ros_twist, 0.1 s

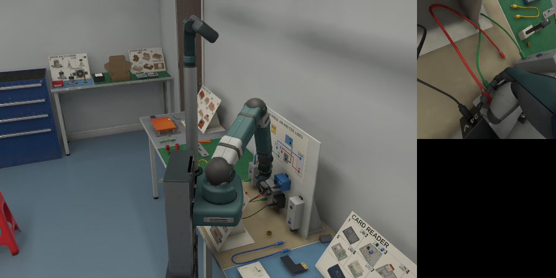R 312 405 947, 42 -37 -83, -41 74 -53, 1, tips 22 36 105, 19 58 107, 7 46 62. Base. Camera 61 -1189 2063, -4 90 -44, 100 4 0

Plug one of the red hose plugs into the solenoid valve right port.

twist: {linear: {x: -0.010, y: -0.021, z: -0.001}, angular: {x: 0.00, y: 0.00, z: 0.00}}
gripper: {position: 0.000}
thumb: {thumb_x: 0.000, thumb_y: 0.000, thumb_z: 0.000}
index: {index_x: 0.000, index_y: 0.000, index_z: 0.000}
middle: {middle_x: 0.000, middle_y: 0.000, middle_z: 0.000}
cmd_vel: {linear: {x: 0.000, y: 0.000}, angular: {z: 0.00}}
